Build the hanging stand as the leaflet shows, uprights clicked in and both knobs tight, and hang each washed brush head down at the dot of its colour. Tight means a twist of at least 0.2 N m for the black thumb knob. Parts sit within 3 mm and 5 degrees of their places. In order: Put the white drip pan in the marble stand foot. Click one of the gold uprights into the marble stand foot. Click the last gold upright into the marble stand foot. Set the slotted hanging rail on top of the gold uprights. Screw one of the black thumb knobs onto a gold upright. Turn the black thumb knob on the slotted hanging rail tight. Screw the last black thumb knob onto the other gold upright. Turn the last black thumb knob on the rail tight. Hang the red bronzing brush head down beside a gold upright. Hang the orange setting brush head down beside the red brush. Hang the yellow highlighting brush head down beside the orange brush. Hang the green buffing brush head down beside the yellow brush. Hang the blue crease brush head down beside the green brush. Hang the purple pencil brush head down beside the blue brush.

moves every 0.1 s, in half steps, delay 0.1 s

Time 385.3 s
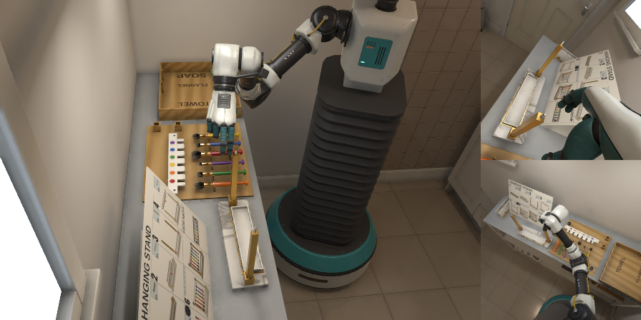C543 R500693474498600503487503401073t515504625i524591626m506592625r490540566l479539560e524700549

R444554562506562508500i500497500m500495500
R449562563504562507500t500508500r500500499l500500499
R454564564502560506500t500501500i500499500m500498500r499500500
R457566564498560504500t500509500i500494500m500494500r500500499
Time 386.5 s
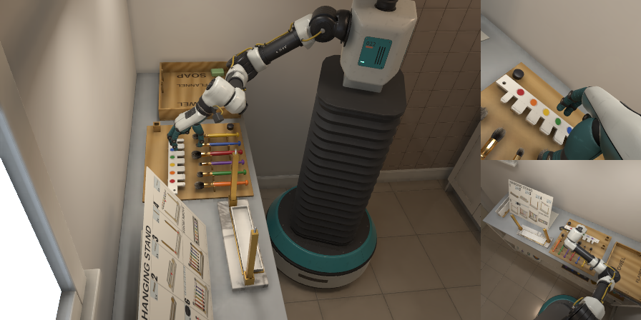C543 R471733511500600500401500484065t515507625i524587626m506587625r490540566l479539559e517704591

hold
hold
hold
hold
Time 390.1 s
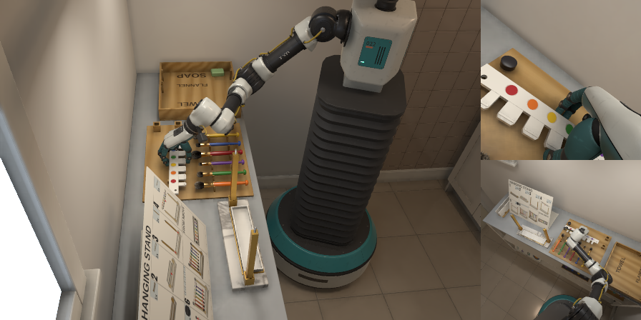C543 R461751511500600500401500488053t515510624i524578625m506578625r490540565l478539559e524713586

Rt501512499m500494499r500500497l501501497
R503486500t500514499i499492500m500491499r500500497l501501497
R503474500t500513499r500500497
R503450500r500500497l500500498
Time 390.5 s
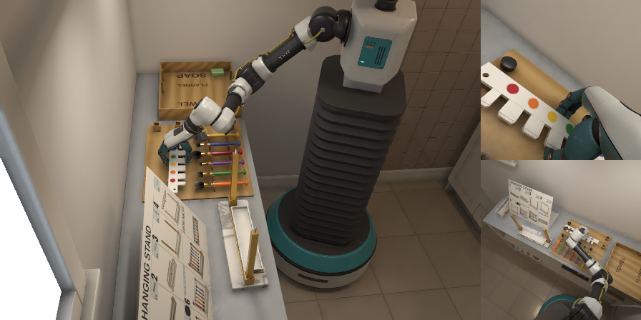C543 R461749511500600500401500488051t515511624i523577626m506577626r490540561l479540555e523712586

R505428496m500492498r500500497l500500498
R513414481500498500500
R525412464503496500500i500494499r500501498l500501498
R538414443504496499500
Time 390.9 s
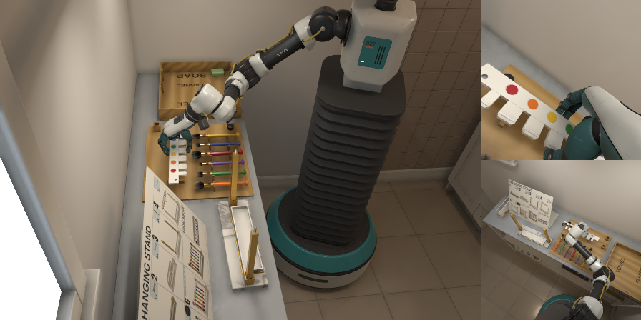C543 R464733507500600500401500487051t515511624i524577626m506577626r490540558l479540553e520708581

R547420428506496501500
R552422418506494501500r500501499l500501499
R552426418506494501500
R550426419506494501500
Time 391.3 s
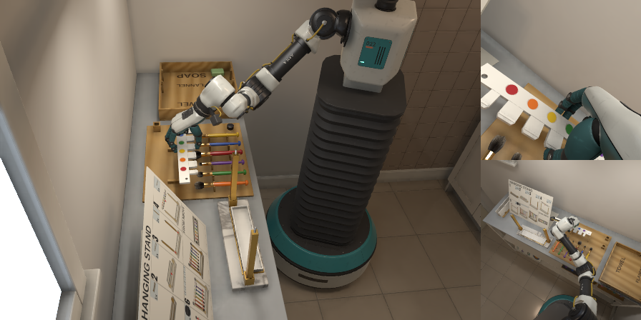C543 R474716490500600504401501483051t515511624i524577626m506577626r490541557l478541551e531710553

R552426418504494499500r499501499
R552428418503494500500
R552432418503496500500
R553436417
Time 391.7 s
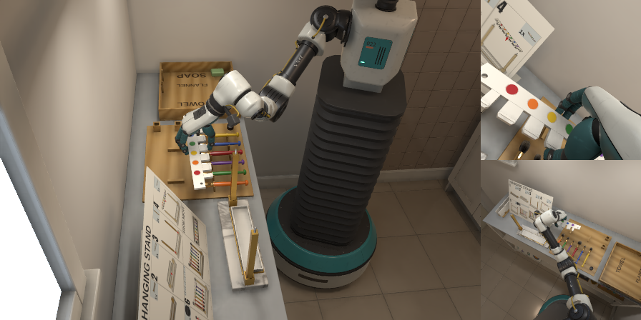C543 R485702472501600507402502479051t515511624i524577626m506577626r490542556l478542551e543700528

R556440417500498500500
R562446418498498501500
R566450417496500501500
R573456419496502501500
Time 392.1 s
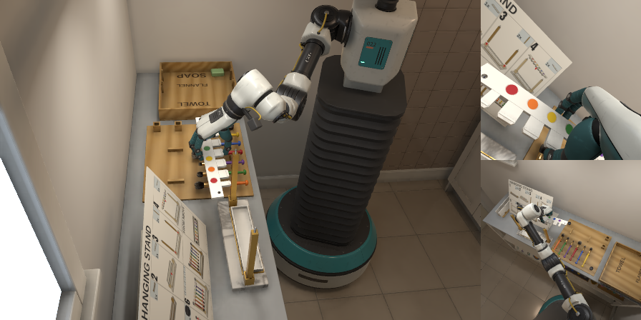C543 R497691453501600507402502479051t515511624i524577626m506577626r490542556l478542551e555685514

R578462422493504501500
R585474430491504502500
R584482438490504500500
R568490457493504501500
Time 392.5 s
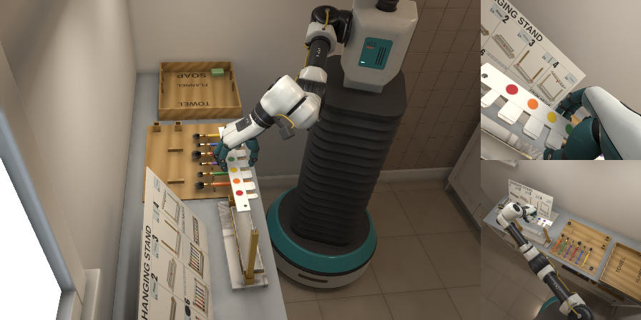C543 R515685437500600502402500481051t515511624i524577626m506577626r490542556l478542551e567674506

R546492475496504501500
R524496488
R509496498
R503496503499500498500
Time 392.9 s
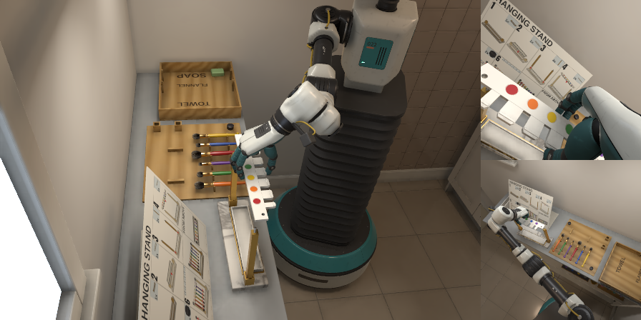C543 R521685433500600500401500483051t515511624i524577626m506577626r490542556l478542551e571672505

hold
hold
hold
hold
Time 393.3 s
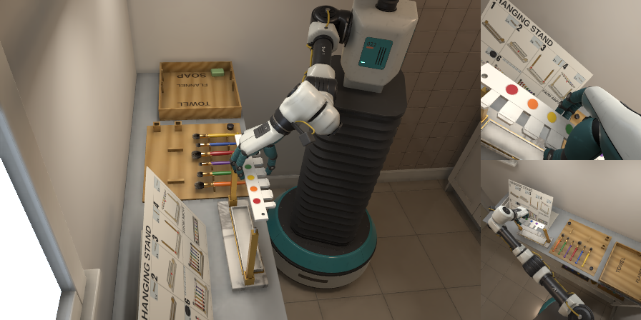C543 R521685433500600499401500483051t515511624i524577626m506577626r490542556l478542551e571672505

R503496503
R502496506
hold
hold
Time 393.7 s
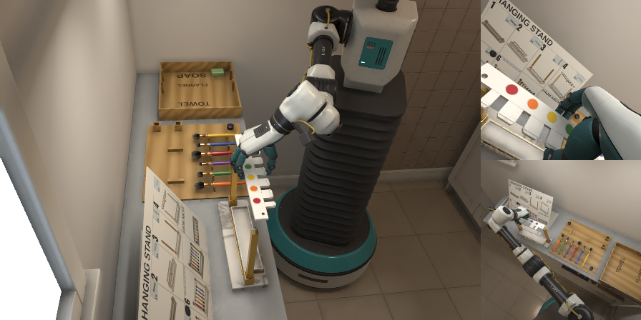C543 R521685433500600499401500483051t515511624i524577626m506577626r490542556l478542551e571672505

hold
R500500500
R496508498501498502500
R490518498503498503500
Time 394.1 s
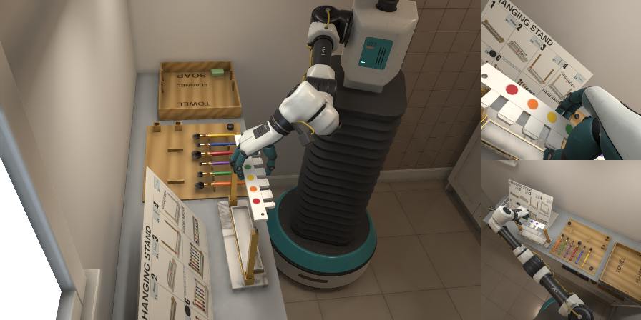C543 R520686433500600500402500483051t515511624i524577626m506577626r490542556l478542551e570672505

R486524499
R489522499500500503500
R494520499500500503500
R500514500
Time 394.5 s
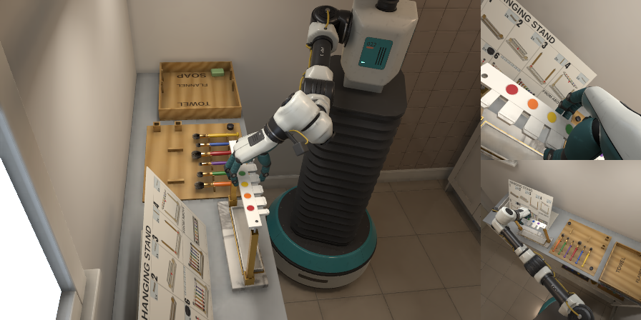C543 R517692432498600501402498482051t515511624i524577626m506577626r490542556l478542551e569674506

R501504502
R503498503
hold
hold
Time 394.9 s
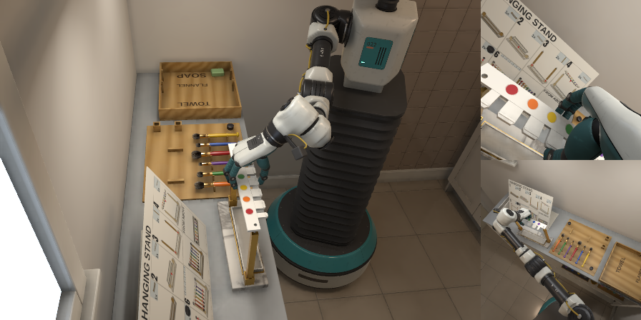C543 R517693432498600501402498482051t515511624i524577626m506577626r490542556l478542551e569675506

hold
hold
R504498502
R504502502500498500500
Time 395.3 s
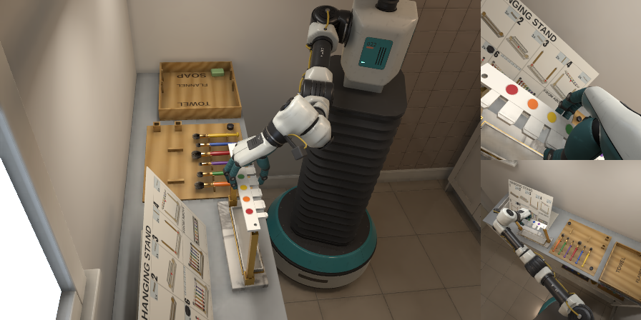C543 R517693432498600501402498482051t515511624i524577626m506577626r490542556l478542551e569675506

R503504503
R503506503
R503506503t502514499m499492497r500501499
R504506502
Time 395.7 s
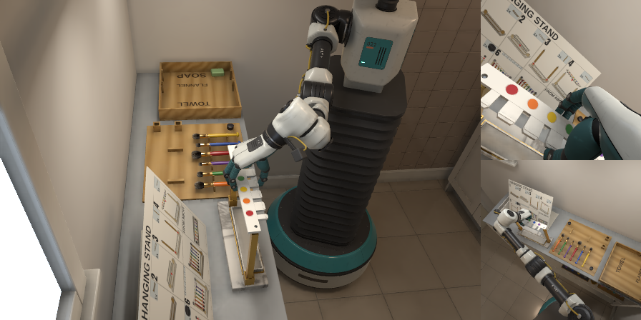C543 R517695432498600501402498481051t515510624i524577626m506577626r490542556l478542551e569677507

R504506502
R503506503
R503506503
R503506503
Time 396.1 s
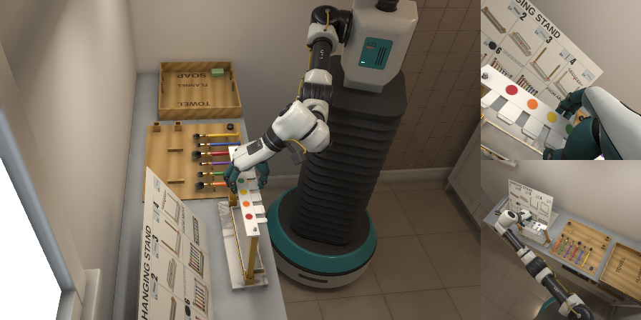C543 R517698432498600501402498481051t516510624i524577626m506576625r490543556l478542551e569679507

R504504502
R504500502
Rt500514499m500492498
hold
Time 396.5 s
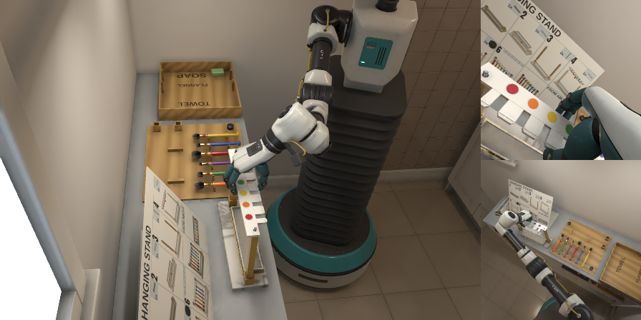C543 R517698432498600500402498481051t516510624i524577626m506576625r490543556l478542551e569679507

hold
Rt500507500i500497500m500496499
R503500503t501500500i500499500m499500500
Rt500498500i500502500m500502500
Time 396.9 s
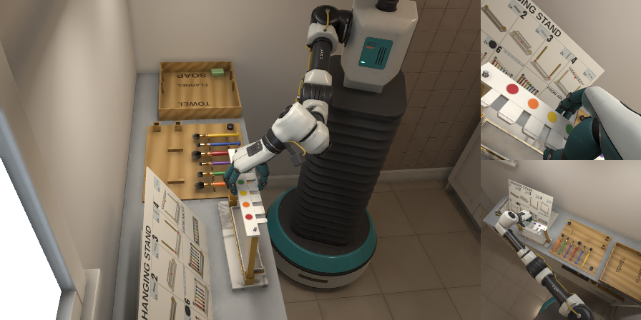C543 R517699432498600501402498481053t516510624i524577626m506577625r490543556l478542551e569679507

Rt500496500i500504500m500504500
Rt500493500i500511500m500510500r500499502l500499501
Rt500495500m500509500r500497503l501497503
Rt499500500i500505500r500498506l501498505
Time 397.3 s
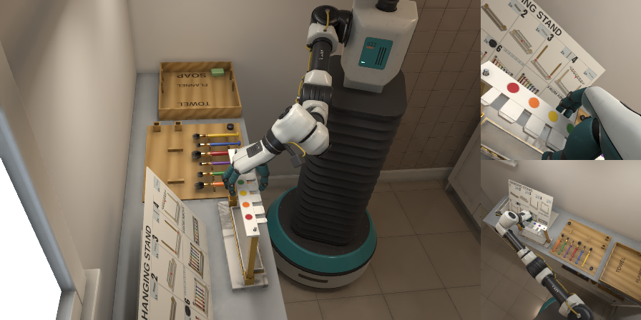C543 R517699432498600501402498481068t516504625i524587626m506586625r490541558l478540552e569679507

Rm501501500r500499504l500499503
Rm501500500r500500503l500500502
Rr500500502l500500502
R503490500r500500502
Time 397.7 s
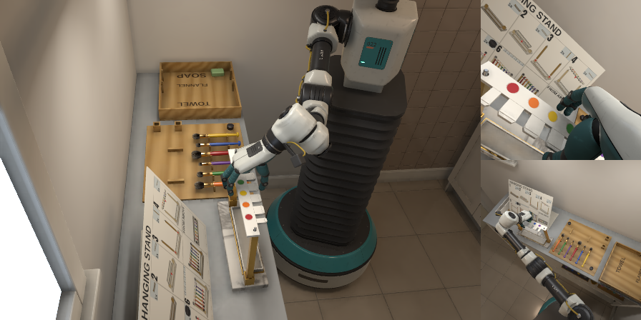C543 R517699432498600501402498481067t515506625i524588626m506587625r490540562l478539556e569679507

R503484500r500500502
R508472506498496501500t500511500i500490500m500488501r500500503l501500503
R517456517497490503500m500488501
R529454528495484504500t500511500i500490500m500488500
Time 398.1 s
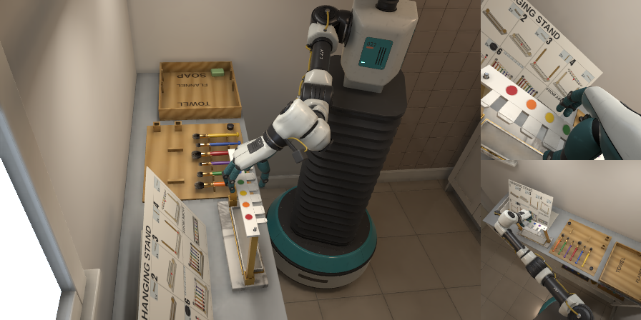C543 R518694433497600499402497478051t515513625i524580626m507578626r490540565l479539559e570680507

R539466538495476507500t500508500i500494500
R543480545495470507500t500503500i500494500m500496500
R543490552494464508500t500503500m500498500
R545504561494460508500t500502499i500496499m500498499
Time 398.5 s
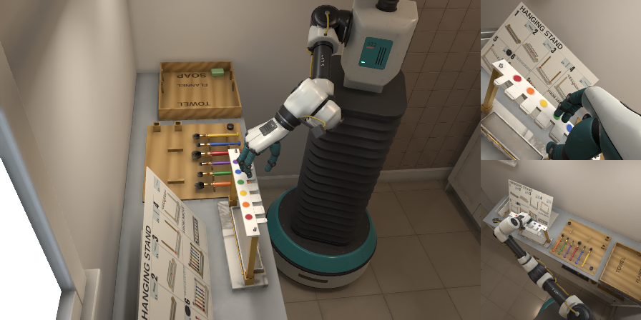C543 R526689443493600493410491458037t515520625i524573626m506572626r490540566l479539560e576694513

R547516570494456508500t500502500i500499500m500500499
R544532578496456508500
R538550583501456507500i500501500
R529562582504460505500
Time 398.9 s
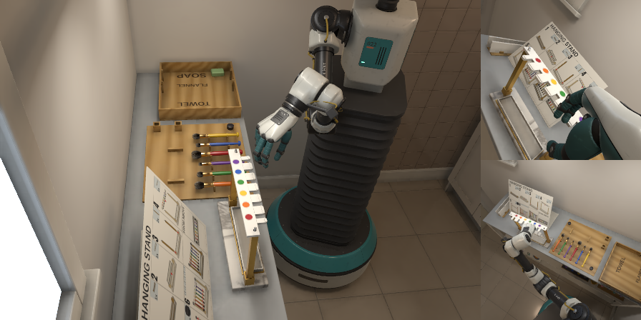C543 R535696459490599487429484431035t515522625i524572626m506572625r490540566l479539560e583713526

R521568579506466501500
R511576576507472499500
R504578574509478498500
R500578575511482494500
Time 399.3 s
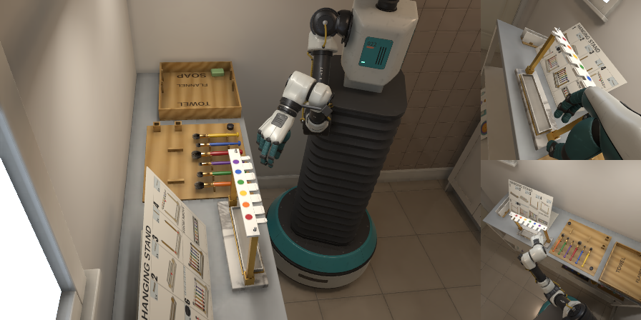C543 R538713476492599490446487417035t515522625i524572625m506572625r490540566l479539560e582727544

R497576575512484493500
R495574572512486493500
R491572567509488492500
R492554553508492494500
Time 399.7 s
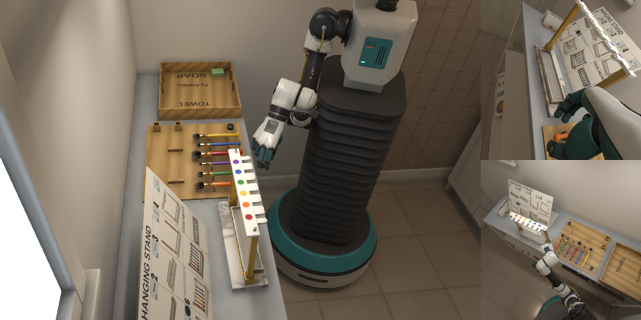C543 R536730491498600498455497411035t515522625i524572625m506572625r490540566l479539560e569735569

R495534535505496496500
R500514516503498497500
hold
R502498499
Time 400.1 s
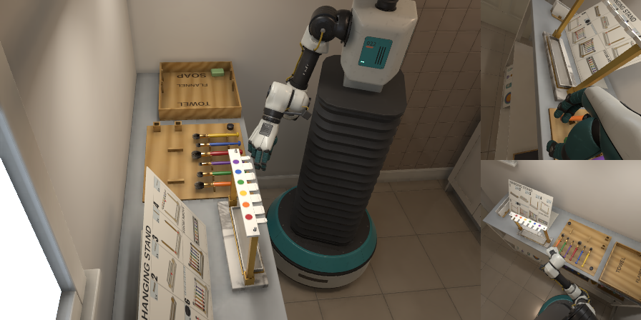C543 R535735497500600500457500410035t515522625i524572625m506572625r490540566l479539560e564735578

hold
hold
B497498492
B492495478
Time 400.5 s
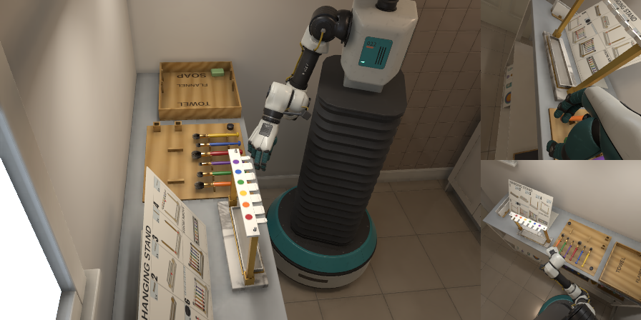C543 R534735497500600501456501410035t515522625i524572625m506572625r490540566l479539560e563735579

B487492463
B482489450
B478487439
B475486433
